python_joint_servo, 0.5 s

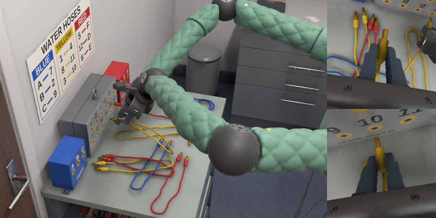R joints 101 22 -114 88 70 -61 79, 948 -16 58, 50 -3 -87, -6 -100 0, 14. L joints 119 37 -120 105 -98 60 -113, 861 137 206, 47 -4 -88, -6 -100 1, 14. Torso joints 625. Base. Camera 501 1300 1238, 15 -76 -63, -98 -20 1
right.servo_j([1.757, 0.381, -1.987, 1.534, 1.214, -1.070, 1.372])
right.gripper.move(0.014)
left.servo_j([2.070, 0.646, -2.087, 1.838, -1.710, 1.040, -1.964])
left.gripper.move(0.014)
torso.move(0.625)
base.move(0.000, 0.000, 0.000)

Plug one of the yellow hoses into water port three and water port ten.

right.servo_j([1.740, 0.363, -1.973, 1.464, 1.240, -1.065, 1.314])
right.gripper.move(0.000)
left.servo_j([2.069, 0.645, -2.087, 1.837, -1.709, 1.040, -1.965])
left.gripper.move(0.000)
